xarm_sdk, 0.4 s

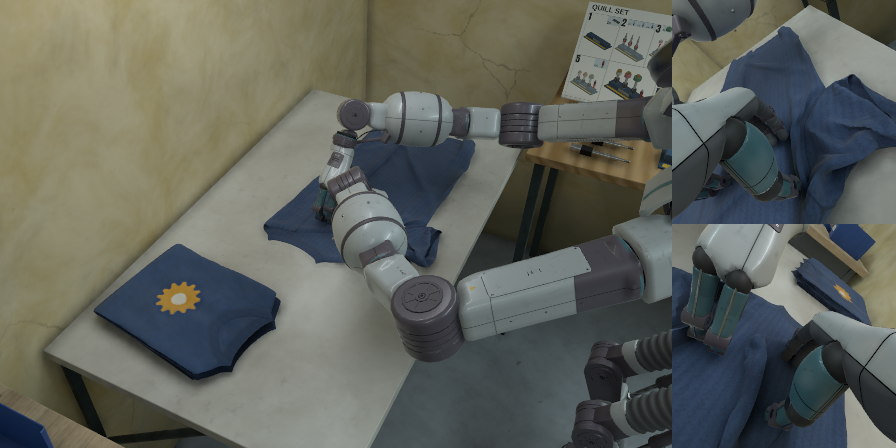R 877 -21 823, 0 0 -100, 10 100 0, 74, tips 21 11 153, 30 105 155, 6 105 154. L 751 32 826, 1 0 -100, -10 100 0, 60, tips 21 -18 153, 30 -98 154, 5 -99 154. Base. Camera 253 1228 1989, 34 -67 -66, -90 -44 -1
right.set_servo_cartesian([876.9, -21.0, 822.8, 179.8, 0.0, 174.5])
right.set_gripper_position(528)
right.move_thumb(21.3, 10.8, 153.4)
right.move_index(29.9, 105.3, 154.6)
right.move_middle(5.8, 105.0, 154.5)
left.set_servo_cartesian([750.8, 32.1, 825.9, -180.0, 0.4, -174.3])
left.set_gripper_position(428)
left.move_thumb(21.1, -17.9, 153.2)
left.move_index(29.8, -97.9, 154.3)
left.move_middle(5.5, -98.7, 154.5)
base.move(0.0, 0.0, 0.0)

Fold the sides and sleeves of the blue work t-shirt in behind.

right.set_servo_cartesian([876.8, -21.2, 816.7, 180.3, -0.3, 174.6])
right.set_gripper_position(533)
right.move_thumb(20.5, 11.6, 153.7)
right.move_index(30.4, 105.1, 154.7)
right.move_middle(5.8, 109.0, 155.5)
left.set_servo_cartesian([738.3, 30.9, 822.5, -180.0, 0.3, -174.3])
left.set_gripper_position(600)
left.move_thumb(21.1, -5.8, 153.2)
left.move_index(29.9, -110.2, 154.3)
left.move_middle(5.5, -110.5, 154.5)
base.move(0.1, 0.0, 0.0)
